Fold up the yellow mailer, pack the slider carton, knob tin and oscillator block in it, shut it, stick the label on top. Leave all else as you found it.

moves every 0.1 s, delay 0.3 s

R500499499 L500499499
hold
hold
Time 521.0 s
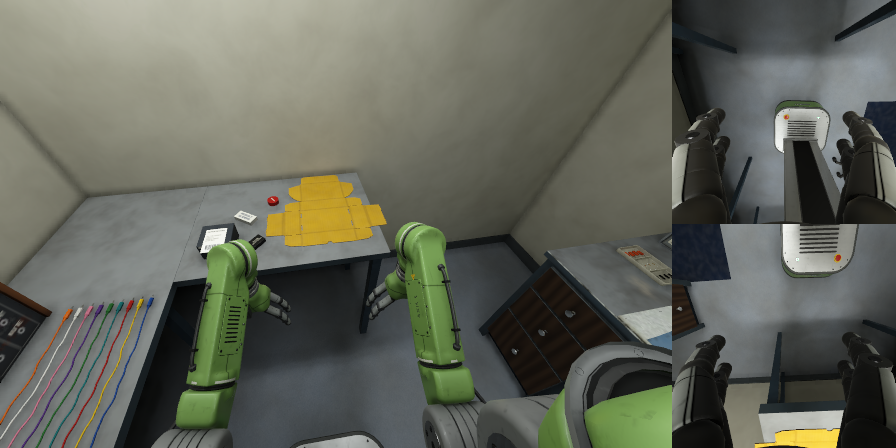C544 R540654328500600500401500488126t518426647i518574647m482574647r482426647e544619256 L447661323500600500599500512126t518574647i518426647m482426647r482574647e447620249 E492544

R500500499 L500500499
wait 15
R500497499 L500497499
R500490499e500491500 L500490499e500491500
R500485499e500486500 L500485499e500485500
R500486499e500486500 L500486499e500486500
R500492499 L500493499
hold
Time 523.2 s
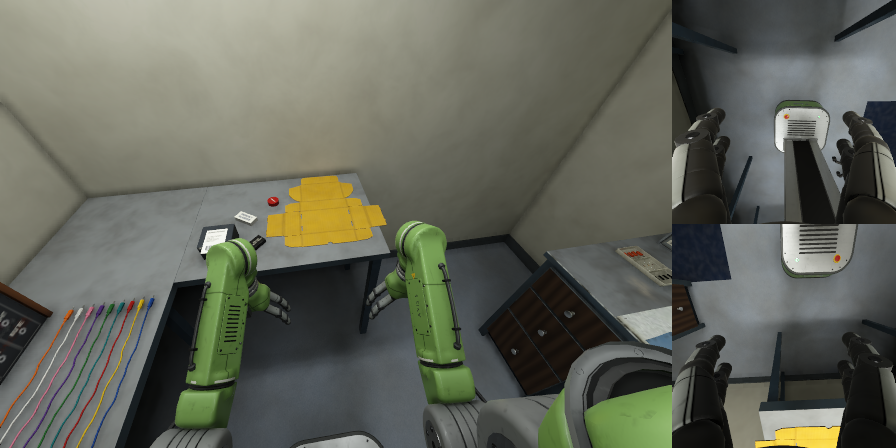C544 R540653327500600500401500488126t518426647i518574647m482574647r482426647e544619256 L447660323500600500599500512126t518574647i518426647m482426647r482574647e447620249 E492544

R500500499
L500499499
hold
R500499499t500502500i500499500m500499500r500501500 L500499499500499500500t500498500i500502500m500502500r500498500
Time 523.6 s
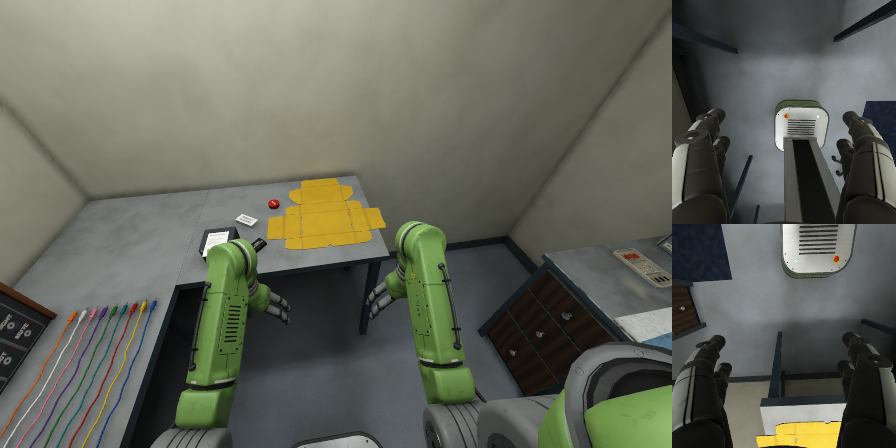C544 R540653328500600500401500488126t518426647i518574647m482574647r482426647e544618256 L447661323500600500599500512126t518574647i518426647m482426647r482574647e447619249 E492544

R499501506500500501500t500507500i500493500m500493500r500507500 L501500505500486501500t500493500i500507500m500507500r500493500
R498503515500500502500t500512500i500488500m500488500r500512500 L501501513500469502500t500488500i500512500m500512500r500488500
R498506520500500502500t500511500i500489500m500489500r500511500 L501503517499461502500t500489500i500511500m500511500r500489500
R498506521500500502500t500509499i500490499m500490499r500510499 L501503518499459502500t500491500i500511500m500511500r500489500e501496520
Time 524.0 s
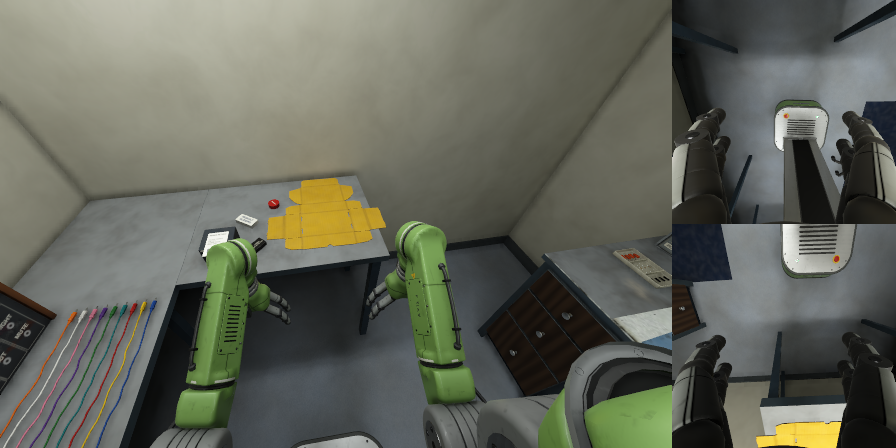C544 R540654328500600500401500488126t518427647i518573647m482573647r482427647e544618256 L447661323500600500599500513126t518574647i518426647m482426647r482574647e447619249 E492544

R498505520500500503500t500506500i500489500m500489500r500511500 L501502518499459502500t500494500i500511500m500511500r500489500e501489519
R498504518500500503500t500505500i500489500m500489500r500511500e500499517 L501501516499459502500t500495500i500511500m500511500r500489500e500493521
R497505518t500505500i500488500m500488500r500512500e500497516 L501502515498459501500t500495500i500511500m500511500r500489500e500496522
R497505519501500502500t500506500i500489498m500489498r500511498e500497517 L501501516498459501500t500494499i500511497m500511497r500489497e499496523
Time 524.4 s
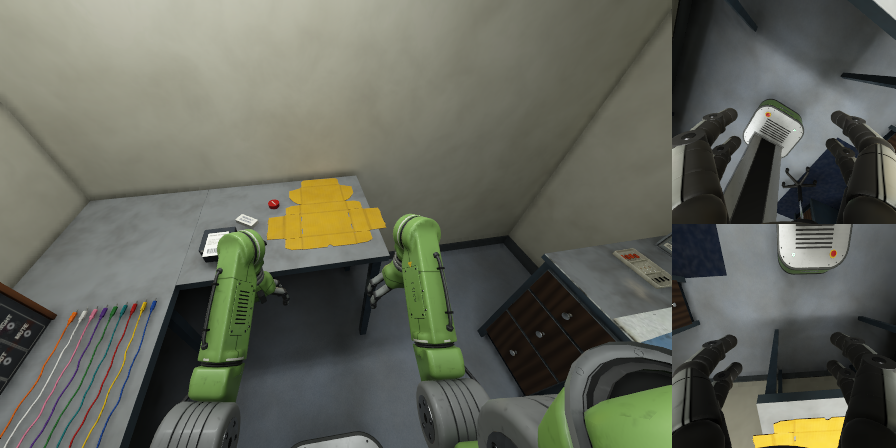C544 R539657337496600499401496488102t518441647i518559647m482559647r482441647e544621263 L447662331497600497573504568102t518559647i518441647m482441647r482559647e448620257 E492544

R497505519501500503500t500508500i500489493m500489493r500511493e501498518 L500502517498459501500t500493499i500511493m500511493r500489493e499495523
R498504519500500503500t500508500i500488487m500488487r500512487e500499509 L500502517499460500500t500492500i500512488m500512488r500488488e498498522
R498505520500500503500t500509498i500488486m500488486r500512486e500497508 L500502517499459500500t500491497i500512486m500512486r500488486e497499520
R498505520t500509494i500489490m500489490r500511490 L500502516498459500500t500491494i500511490m500511490r500489490
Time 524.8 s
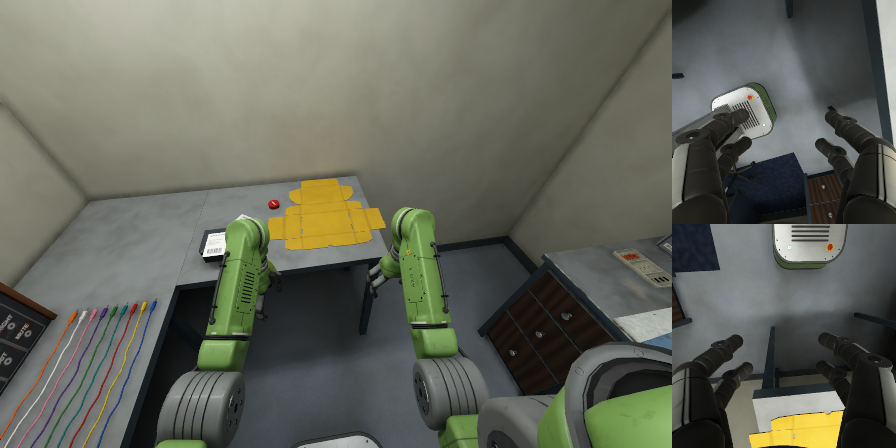C544 R538659346493600499401493488081t518448647i518545646m482545646r482455646e544619272 L448663339499600492519508598081t518552647i518455646m482455646r482545646e448617267 E492544

R498504519500500502500t500509490i500489495m500489495r500511495 L501501516498459499500t500491491i500511495m500511495r500489495
R497505519500500503500t500510488 L500502517499459498500t500490489i500508499m500508499r500492499
R497505519501500503500t500511490 L500502516499459498500t500488490
R498505519501500502500t500509493 L500502516499459498500t500490493
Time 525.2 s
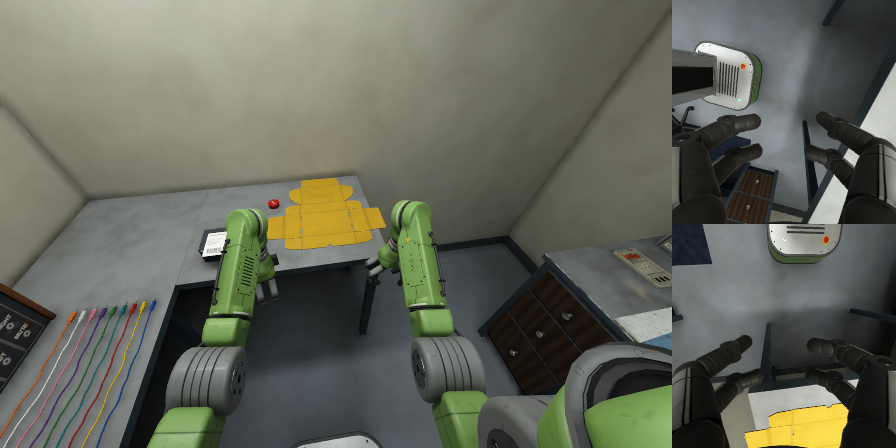C544 R537661355489599498401489487055t518459643i518530631m482530631r482470631e545617279 L448664346505599489458512590055t518541642i518470631m482470631r482530631e447616276 E492544

R498504519500501502500t500508497 L500501516499459498500t500492497
R498504519500500503500t500497502i500498500m500498500r500502500 L500501516499459498500t500503501i500502499m500502499r500498499
R497505519501500503500t500503498i500491497m500491497r500509497 L500502515500459498500t500496500i500501500m500501500r500499500
R497505519501500502500t500504499i500499500m500499500r500501500 L501502515501460497500
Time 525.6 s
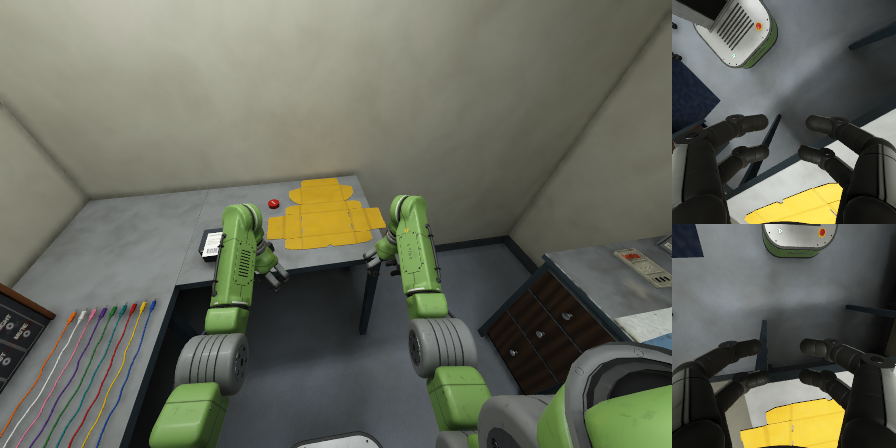C544 R536664362486599498402485487037t518471632i518524630m482524630r482476630e545617288 L449665353512599492418515555036t518529632i518476631m482476631r482524631e445620283 E492544

R498503512t500508497i500494498m500494498r500506498 L500501509501473498500
R500500503501500501500t500503500i500504501m500504501r500496501 L500500502500489499500
R500499498 L500499499
hold
